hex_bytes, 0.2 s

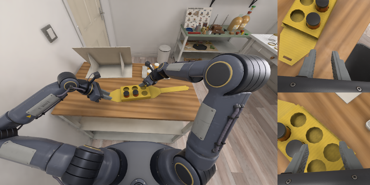R 30 522 497, -51 79 35, 55 -1 83, 55. L -181 484 350, 51 82 27, 47 0 -88, 28. Base. Head 0 52. Camera 629, 0 79 61, 100 0 0

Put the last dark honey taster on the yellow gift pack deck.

7EBA4C8046E88039487F2800800800800800800BFC800800800800800
